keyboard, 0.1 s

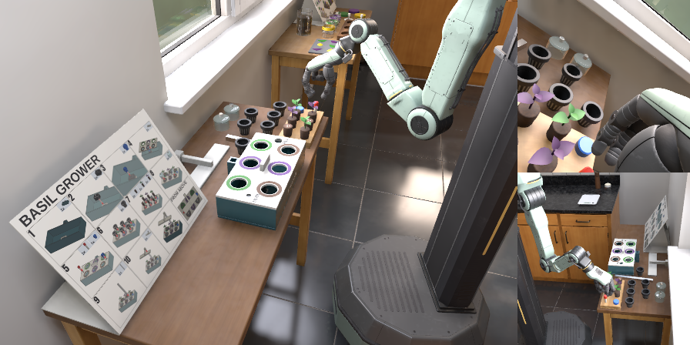R 204 623 1291, 0 100 0, -88 0 48, 28, tips 20 33 149, 31 80 150, 8 80 150, -13 48 80. Base. Camera 730, 0 60 80, 100 1 0

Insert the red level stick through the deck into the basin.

> f3
